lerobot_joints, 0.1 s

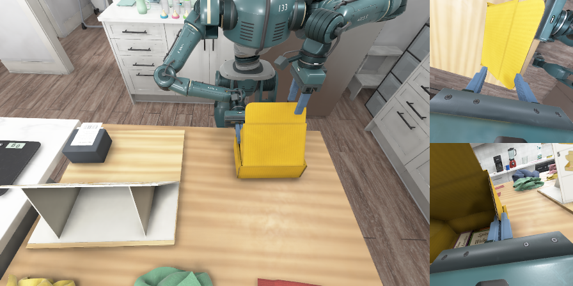R joints 53 35 -94 114 -32 -84 100, 513 -104 102, 99 -2 -13, -2 -100 -2, 2. L joints 115 14 -105 77 112 -86 -31, 515 41 271, 7 0 -100, -100 0 -7, 60. Torso joints 439. Base. Camera 987 -218 660, -64 3 -77, 2 100 2
{"right_j1.pos": 52.7, "right_j2.pos": 35.0, "right_j3.pos": -94.3, "right_j4.pos": 114.4, "right_j5.pos": -32.2, "right_j6.pos": -83.8, "right_j7.pos": 100.2, "right_grip.pos": 2, "left_j1.pos": 115.4, "left_j2.pos": 14.4, "left_j3.pos": -105.1, "left_j4.pos": 76.6, "left_j5.pos": 112.4, "left_j6.pos": -85.9, "left_j7.pos": -31.4, "left_grip.pos": 54, "t1.pos": 438.8, "forward.pos": 0.0, "left.pos": 0.0, "turn_left.pos": 0.0}

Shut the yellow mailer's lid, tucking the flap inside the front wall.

{"right_j1.pos": 52.6, "right_j2.pos": 34.9, "right_j3.pos": -94.3, "right_j4.pos": 114.3, "right_j5.pos": -32.4, "right_j6.pos": -83.9, "right_j7.pos": 100.3, "right_grip.pos": 0, "left_j1.pos": 112.4, "left_j2.pos": 14.5, "left_j3.pos": -105.9, "left_j4.pos": 75.9, "left_j5.pos": 110.1, "left_j6.pos": -83.9, "left_j7.pos": -32.6, "left_grip.pos": 54, "t1.pos": 438.7, "forward.pos": 0.1, "left.pos": -0.1, "turn_left.pos": 0.0}
